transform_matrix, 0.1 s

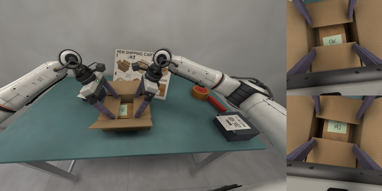R 496 -65 926, 6 40 -92, 99 -15 0, 128. L 515 51 927, -6 -40 -91, -99 16 0, 128. Base. Camera 152 -19 1285, 74 -17 -65, -22 -97 0
right matrix: 0.142 0.988 0.060 0.496 0.904 -0.154 0.399 -0.065 0.403 -0.002 -0.915 0.926; gripper: 0.128
left matrix: -0.149 -0.987 -0.064 0.515 -0.901 0.162 -0.403 0.051 0.408 -0.002 -0.913 0.927; gripper: 0.128
base: 0.000 0.000 0.000

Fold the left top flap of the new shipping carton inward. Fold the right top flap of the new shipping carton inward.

right matrix: 0.068 0.997 0.034 0.498 0.909 -0.076 0.410 -0.067 0.411 0.003 -0.911 0.921
left matrix: -0.075 -0.997 -0.035 0.507 -0.910 0.083 -0.406 0.052 0.408 0.002 -0.913 0.921
